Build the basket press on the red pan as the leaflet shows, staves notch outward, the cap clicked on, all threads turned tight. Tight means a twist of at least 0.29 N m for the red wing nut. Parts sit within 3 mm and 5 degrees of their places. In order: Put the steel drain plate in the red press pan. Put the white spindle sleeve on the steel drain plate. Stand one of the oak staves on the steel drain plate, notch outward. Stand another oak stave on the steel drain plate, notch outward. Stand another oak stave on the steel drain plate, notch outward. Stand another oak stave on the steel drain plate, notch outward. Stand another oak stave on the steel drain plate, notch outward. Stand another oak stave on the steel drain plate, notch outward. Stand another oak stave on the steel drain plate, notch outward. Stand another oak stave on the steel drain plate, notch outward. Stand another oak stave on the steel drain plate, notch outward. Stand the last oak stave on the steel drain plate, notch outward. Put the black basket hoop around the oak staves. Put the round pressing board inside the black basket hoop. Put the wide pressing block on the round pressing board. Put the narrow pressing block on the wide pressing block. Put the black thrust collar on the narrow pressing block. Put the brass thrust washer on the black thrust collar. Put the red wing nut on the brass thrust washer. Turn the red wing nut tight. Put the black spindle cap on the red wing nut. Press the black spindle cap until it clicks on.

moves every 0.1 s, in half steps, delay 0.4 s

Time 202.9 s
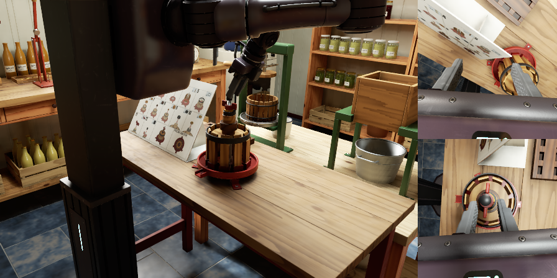C522 R521572516465589528564501577030e574504428 L496557565500600500595500469075e424465574

R576500500496526495500
R547498499499516497500
R523498500499508497500
hold
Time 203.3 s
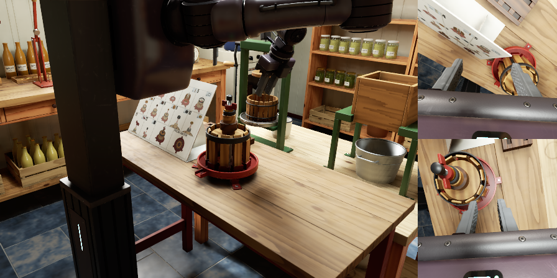C522 R547571515476592532583502556030e573503420 L496557565500600500595500469075e424465574

hold
hold
hold
hold
